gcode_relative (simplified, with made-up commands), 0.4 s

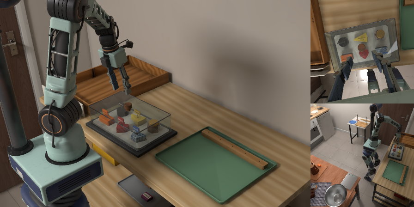R 382 164 223, 18 2 -98, 13 -99 0, 62. Base. Camera -410 -1037 947, 55 68 -49, 76 -65 -5

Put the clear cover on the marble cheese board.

M2
